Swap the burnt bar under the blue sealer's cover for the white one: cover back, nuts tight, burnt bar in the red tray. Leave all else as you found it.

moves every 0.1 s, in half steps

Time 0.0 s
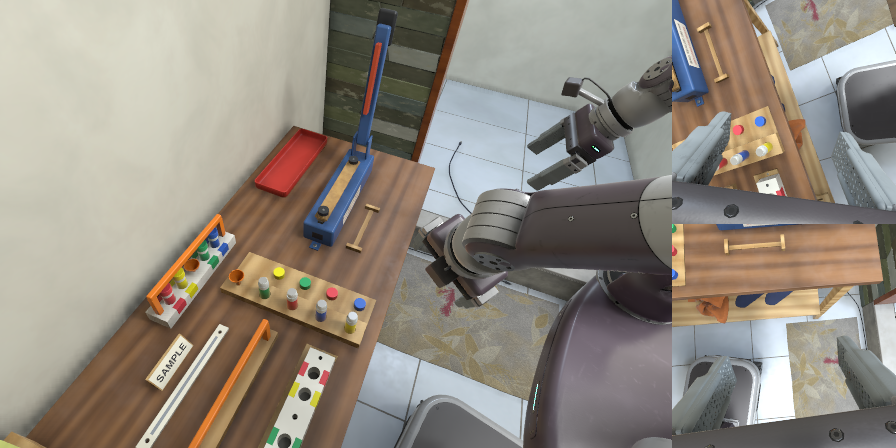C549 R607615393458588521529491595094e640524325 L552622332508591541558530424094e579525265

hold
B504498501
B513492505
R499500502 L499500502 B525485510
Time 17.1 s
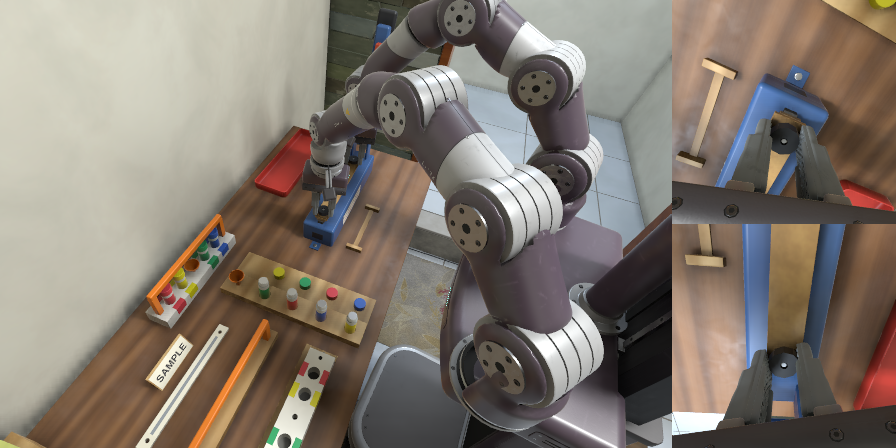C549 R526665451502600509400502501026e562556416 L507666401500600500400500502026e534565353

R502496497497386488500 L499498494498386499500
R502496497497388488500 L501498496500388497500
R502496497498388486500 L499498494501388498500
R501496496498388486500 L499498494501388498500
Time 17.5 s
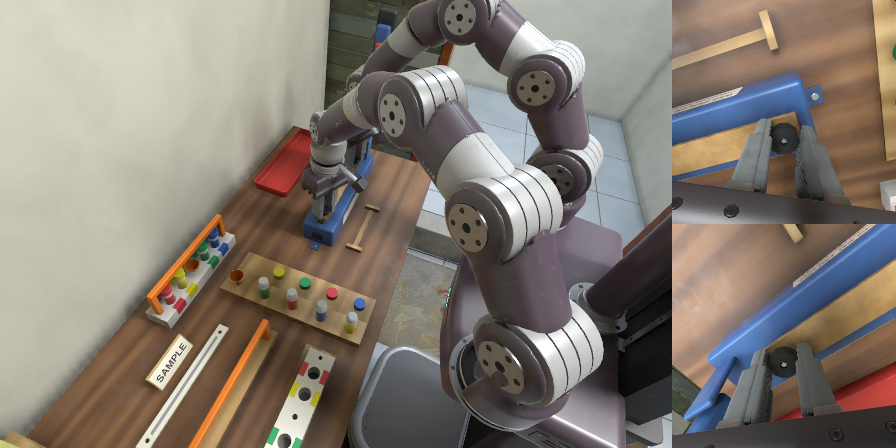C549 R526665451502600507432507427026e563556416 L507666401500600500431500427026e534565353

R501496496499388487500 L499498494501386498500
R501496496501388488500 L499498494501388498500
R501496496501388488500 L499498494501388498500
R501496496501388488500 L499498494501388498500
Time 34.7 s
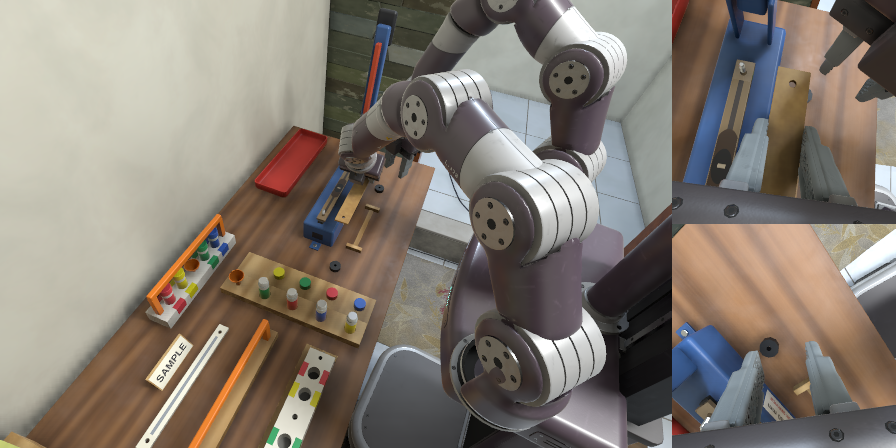C549 R555664443503600508566504425040e576546413 L534661427521582554593500464031e542564351

L547572455
L526590474500502500500
L510588490
L502568497
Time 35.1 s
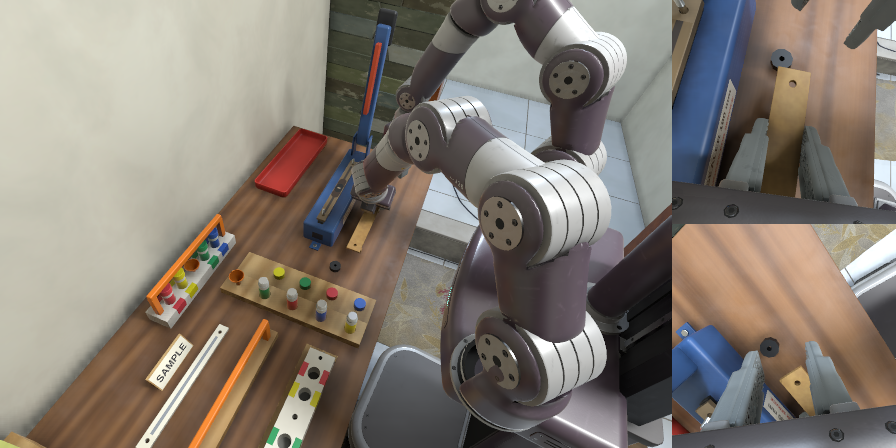C549 R554664443503600508566504425040e576546413 L541678422522582553593500463031e544575352

L501544496
L501520496
hold
hold
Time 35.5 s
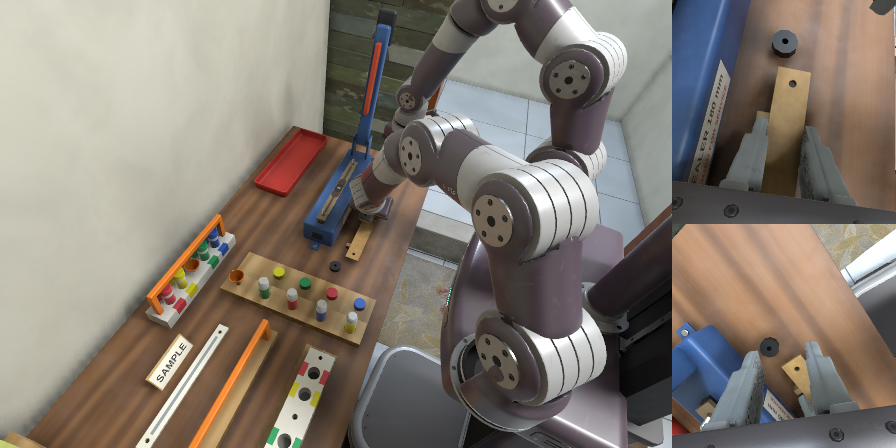C549 R555664443503600508566504425040e576546413 L541684421521582554593500463031e544580353

hold
L500498497500500500513
hold
hold
L501498498
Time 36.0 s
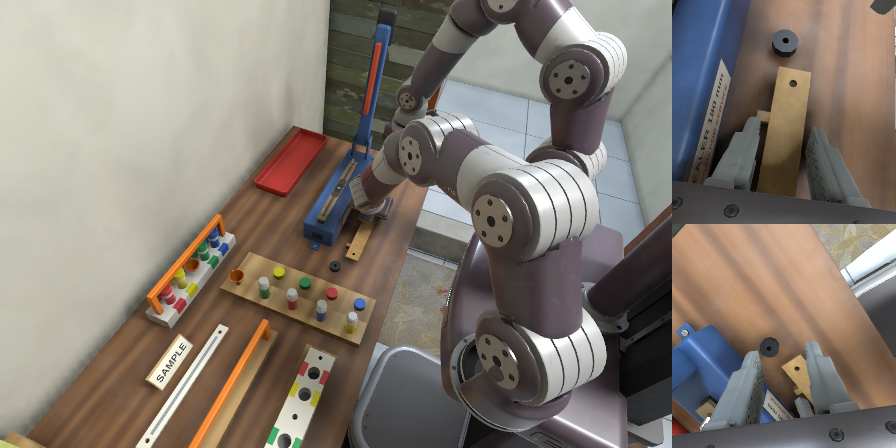C549 R555664443503600508566504425040e576546413 L541684421521582553593500463044e543580353

L501488498
L501472498
L496450492502504504500
L487430483507510510500
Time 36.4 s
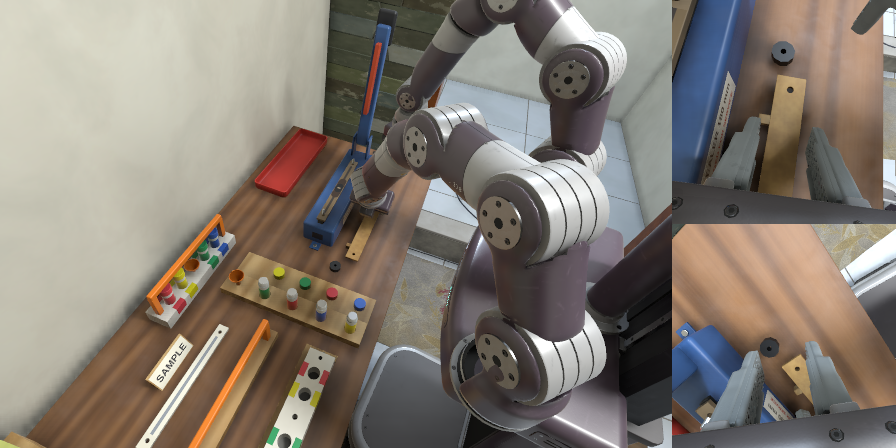C549 R555664443503600508566504425040e576546413 L540677421521582554592502461044e544575351

L473422466509520519500
L458424445506534526500
L445434430502544531500
L439448421497548535500
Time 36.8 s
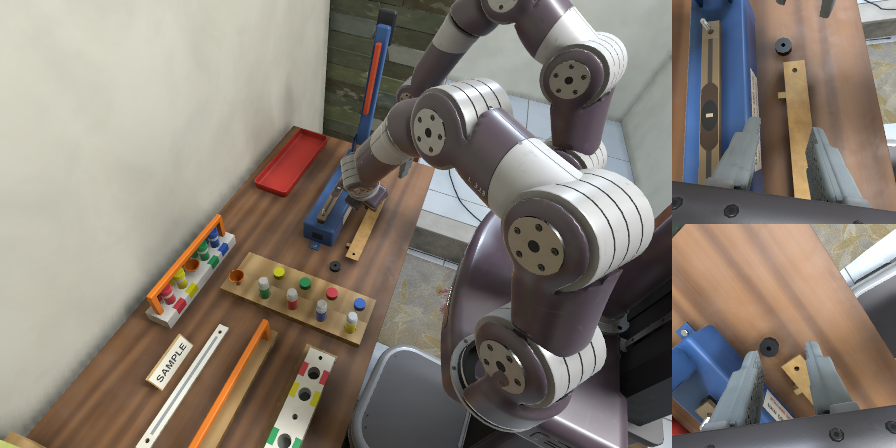C549 R555664443503600508566504425040e576546413 L531662409518583553577521440044e542562341

L435460416496552536500
L432468410493554537500
L430474409491556536500
L428480408488558536500
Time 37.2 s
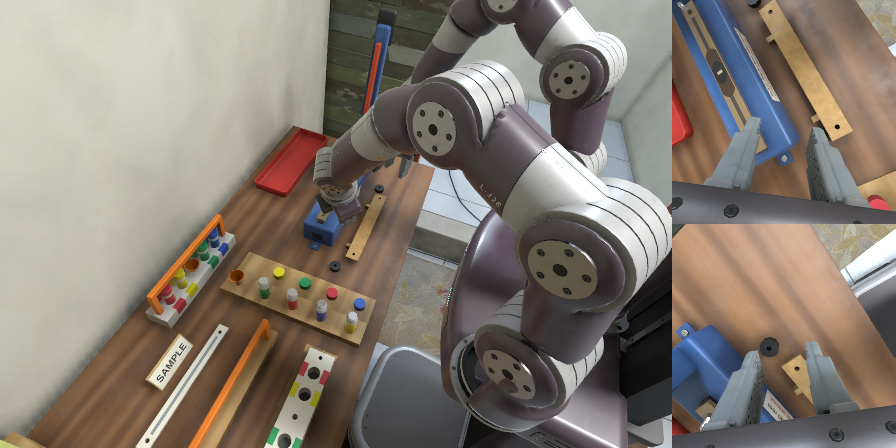C549 R555664443503600508566504425040e576546413 L516655391515589542540534415044e538553331

L427484407487558535500
L428486405484558533500
R501494498503498500500 L426490404482560531500
R501486498507494498500 L426494404480562530500
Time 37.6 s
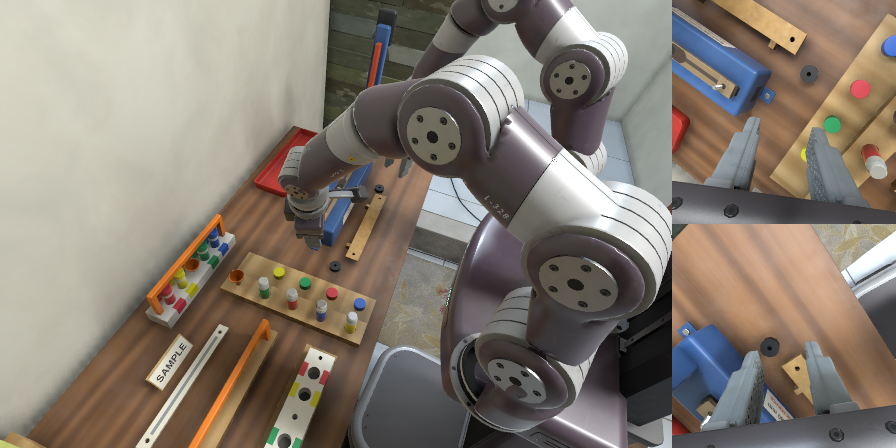C549 R554664443503600509566504425040e576546413 L502653374509595530498530405044e534549324

R500480500512488494500 L428496403478562526500
R497474500517482490500 L426498404475562524500
R490470500519478487500 L425500403472564522500
R483472500521478485500 L426502401469566519500
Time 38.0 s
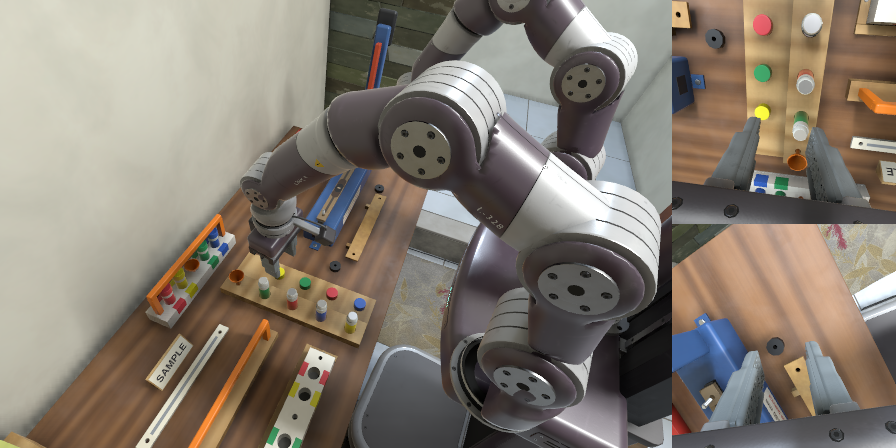C549 R553658443509597523577508436040e577544407 L485653352501600509446508416044e529549319

R471474499522478484500 L426504401468566516500
R460480493522478484500 L425506403466566512500
R443484490522478484500 L425508403463566510500
R425494487519480484500 L426512401461566506500
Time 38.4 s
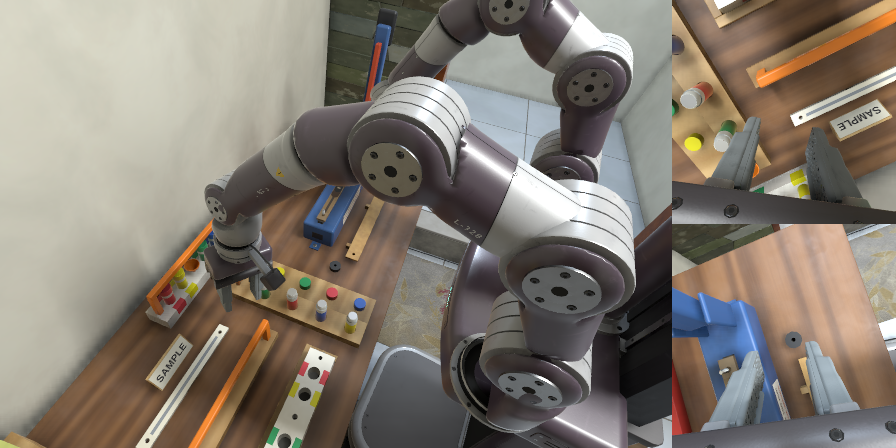C549 R542654442516590540587506451040e571545400 L469654332492599486413487452044e522552317

R415500485517482483500 L428516403459566502500
R414502482516482485500 L428518405458564499500
R423502483514484488500 L428522405459562495500
R442502488510490490500 L430528407457560491500
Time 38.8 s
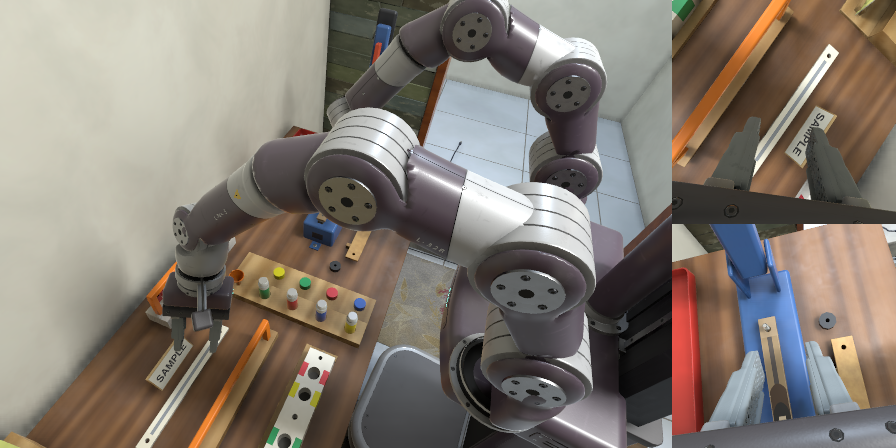C549 R525655439520583551592501461040e558553395 L454659312484592465401484501044e513559315

R466500492506494495500 L435538413458556489500
R487500498 L442550423461552486500
L456552441469540488500
R503500500500500500500 L474552461479524492500
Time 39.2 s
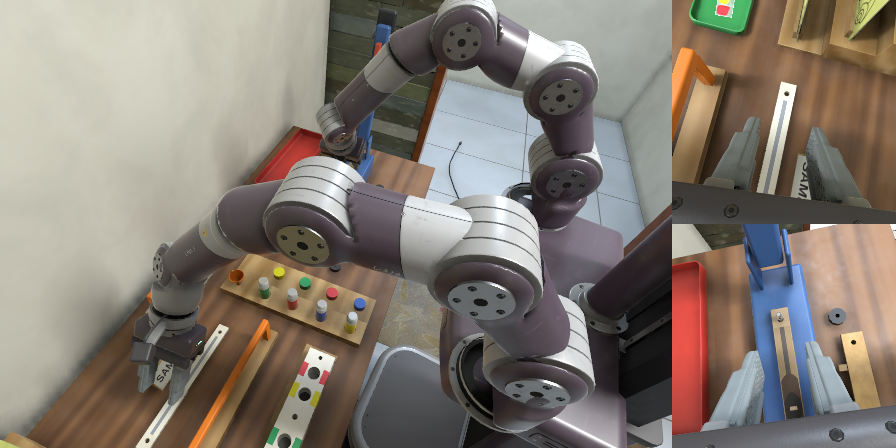C549 R522655438521582553593500463040e554556394 L442670298479584449406498535044e504572313

L489536482490512497500
L498518493496506499500
hold
hold
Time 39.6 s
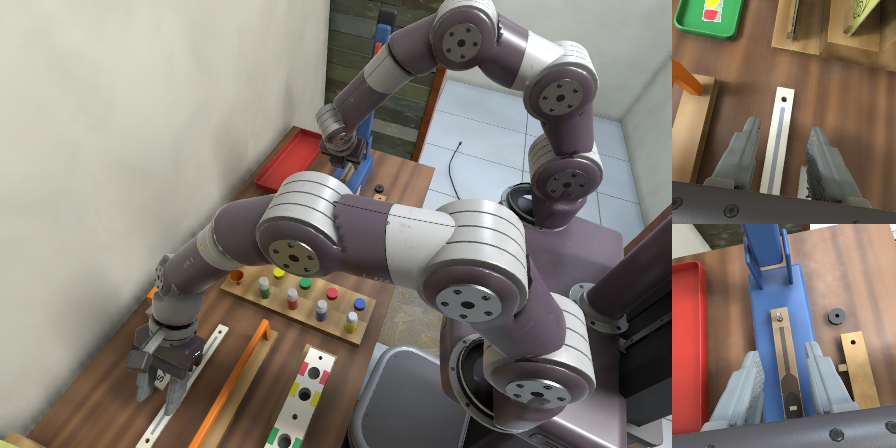C549 R522655438521582553593500463040e554556394 L441673296478582447408500539044e501577313

hold
hold
R502498501
R503498502 L502498501
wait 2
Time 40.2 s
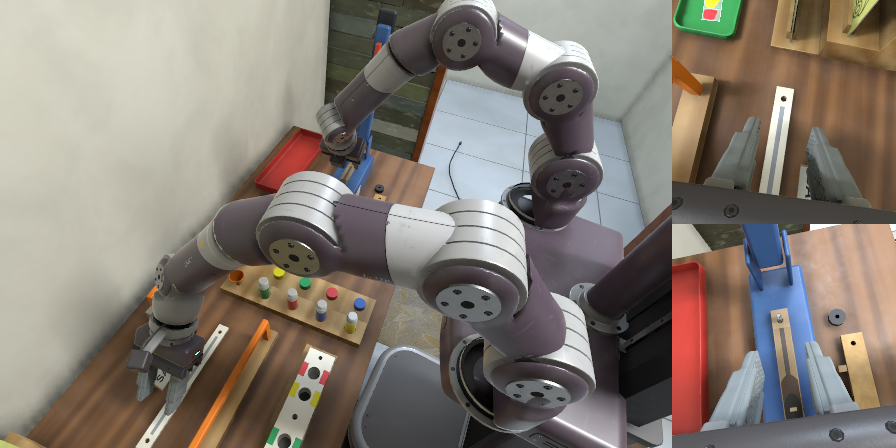C549 R522655439521582553593500463040e554556394 L441673296478582447408500539044e501577314

hold
R502514501500500500495 L503512500500500500491
R502530504 L504526501
R501542506 L504538501
R501546506 L504542501
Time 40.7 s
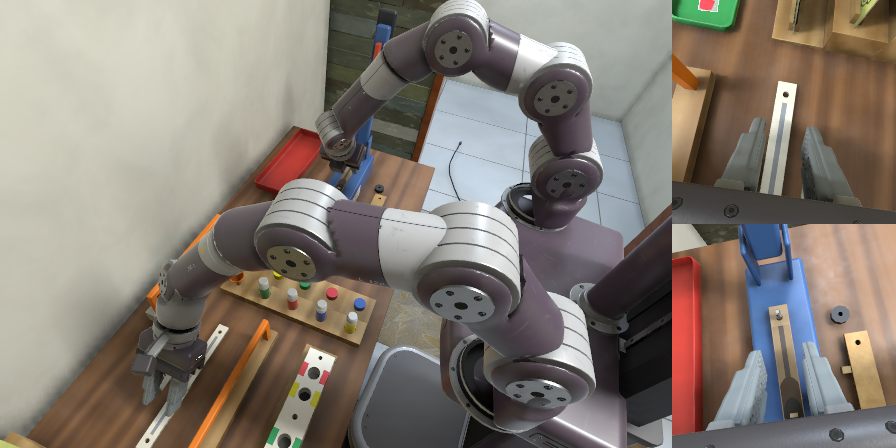C549 R522661439522582553593500463035e552560395 L442679296478582447408500539035e500581314

R502538504 L506536499
R503526500 L503524500
R503512500 L503510500
hold
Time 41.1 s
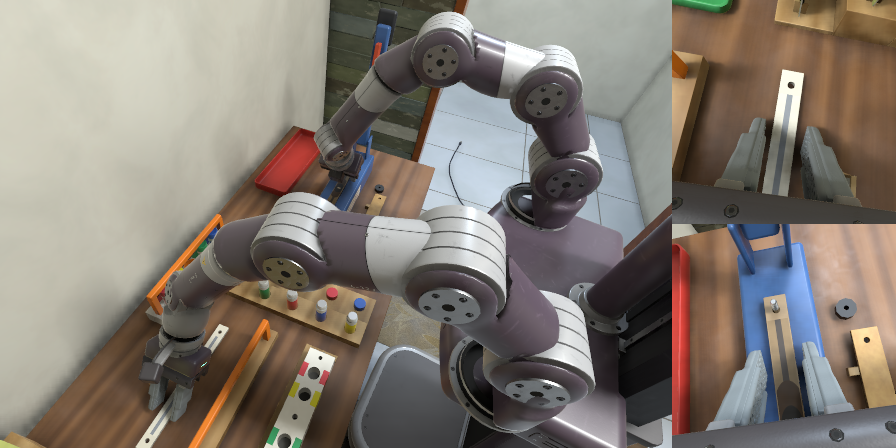C549 R522667440522582553593500463035e550565396 L442685296478582447408500539035e499585314

hold
R501498498500500500465 L503498500499498502465
hold
L503498500500500500500
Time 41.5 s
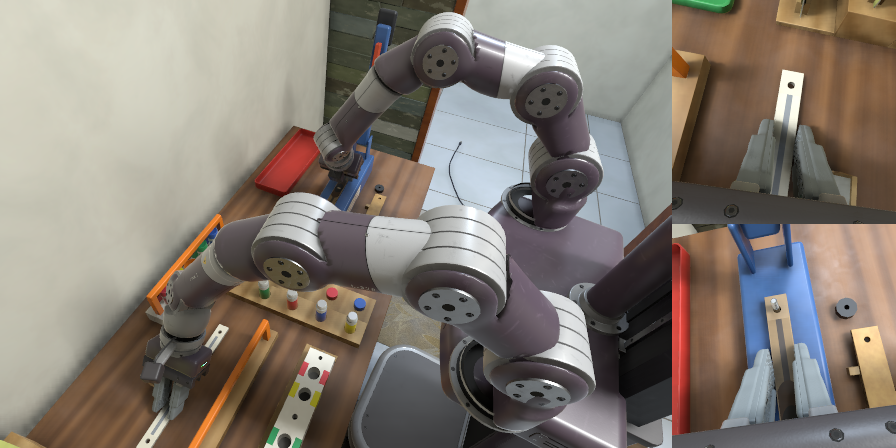C549 R522667440522582553593500463021e550565396 L442685296478582447408500538021e499585315

hold
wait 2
R503488500 L500484500
R502478501 L500466500e510480497
R502464501 L503442500e518466496
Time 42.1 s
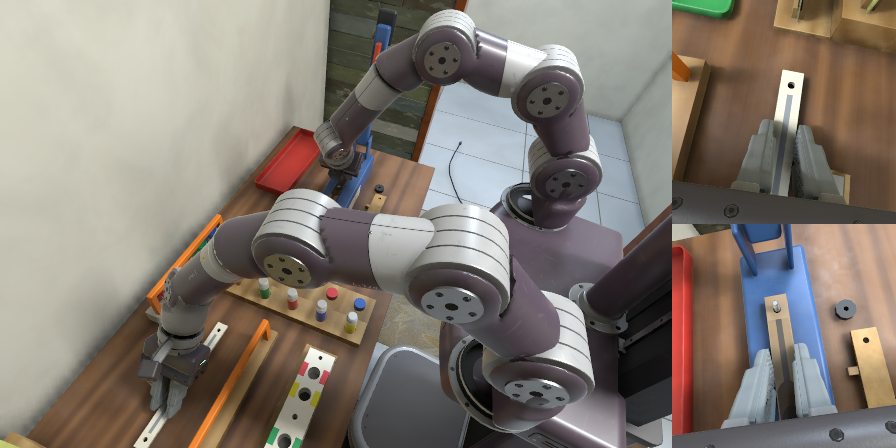C549 R522665440521582553593500463021e550563396 L442682296478582447408500538021e500583314

R502456504e506488499 L504424501502498501500e519448494
R486458522500500503500e509480509 L507412508507492510500e511466495
R467466545501498506500e500494510 L511410518514484518500e536426494
R452480566502498507500e488516533 L527410537526468522500e518450499
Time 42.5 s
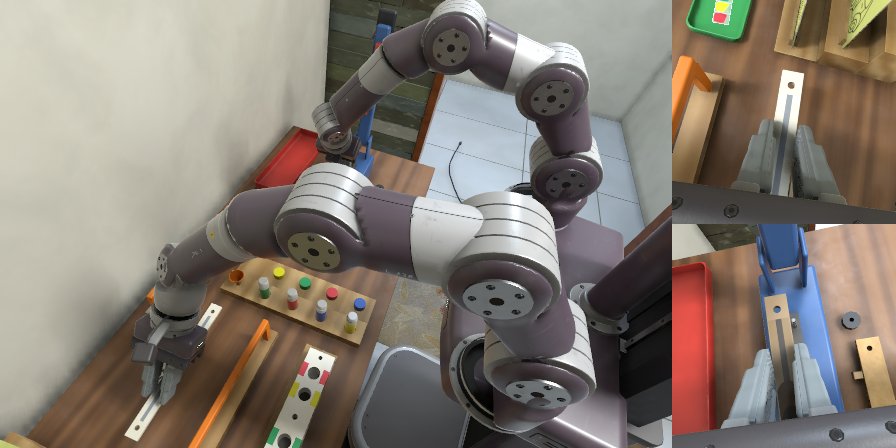C549 R518657444520582553593501463021e552560397 L443665298475583450406491533021e507570313

R443494582504496508500 L540416554536452522500
R438502588503496510500 L548432563543442519500
R438504586505496511500 L550446567544436515500
R438518581506494512500 L551460569545432510500
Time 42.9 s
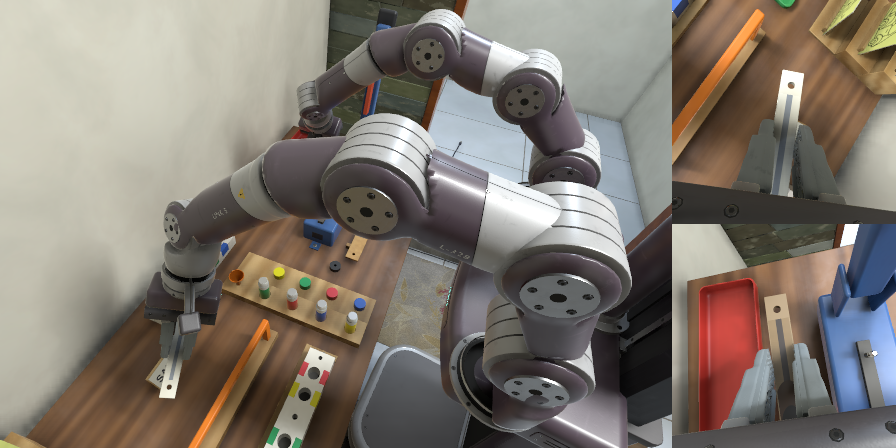C549 R506657462515582555593506465021e548568406 L452650310479592466404474489021e518557312

R441534578506494512500 L553468571545432506500
R449552569505494514500 L553472571543432502500
R460564555507494515500 L553476571541430498500
R469560539506494512500 L554480572542428493500
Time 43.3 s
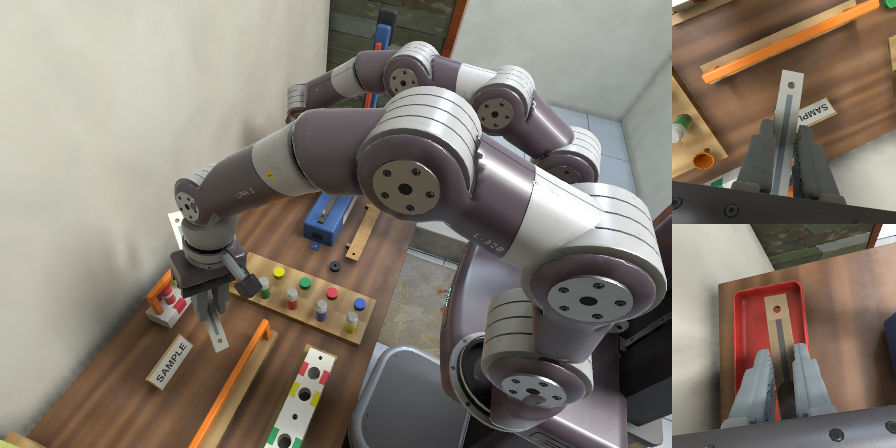C549 R495667477507581558594515468021e544585414 L463644325488598487424482438021e524550311

R478544526506496509500 L554484572540428489500
R489522515 L553486571538430486500
R496506505500498503500 L553488571535428483500
R501500498 L553490571531428478500
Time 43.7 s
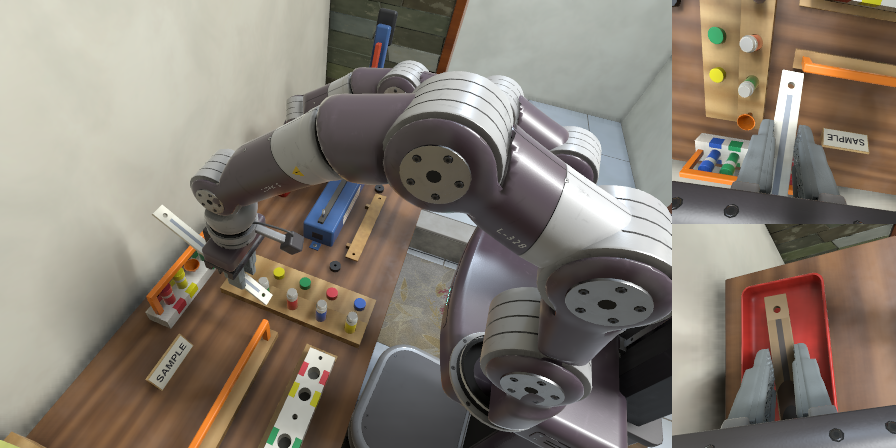C549 R492673481503580560593519470021e543593416 L472642338496600507460505409021e529547311

L553492571530428475500
L553496571528430471500
L553498571526430467500
L553500571522430464500
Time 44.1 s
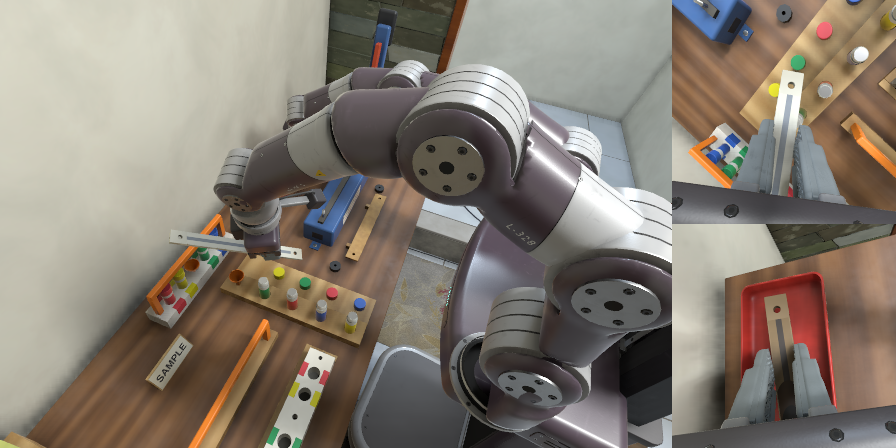C549 R492674481502580560594519471021e543593416 L485641355507595530521528406021e531546312

L552502568518432461500
L552506568518432459500
L552510568515434456500
L553516566510436455500
